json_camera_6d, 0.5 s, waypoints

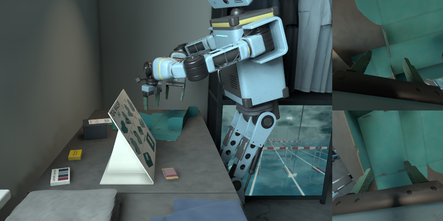R 48 -74 1841, -11 99 0, -97 -11 20, 80. L -78 -25 1664, -4 94 35, 63 -25 74, 76. Base. Camera 540, 1 -97 -26
{"right": {"position": [0.048, -0.074, 1.841], "rotation": [-0.196, -0.023, -0.980, -0.975, -0.106, 0.197], "gripper": 0.080}, "left": {"position": [-0.078, -0.025, 1.664], "rotation": [-0.777, -0.245, 0.580, 0.629, -0.249, 0.737], "gripper": 0.076}, "base": [0.000, 0.000, 0.000]}

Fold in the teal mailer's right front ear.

{"right": {"position": [0.136, -0.027, 1.868], "rotation": [-0.207, 0.129, -0.970, -0.969, -0.163, 0.185], "gripper": 0.080}, "left": {"position": [-0.010, -0.039, 1.721], "rotation": [-0.182, -0.444, 0.877, 0.983, -0.070, 0.169], "gripper": 0.076}, "base": [0.000, 0.000, 0.000]}
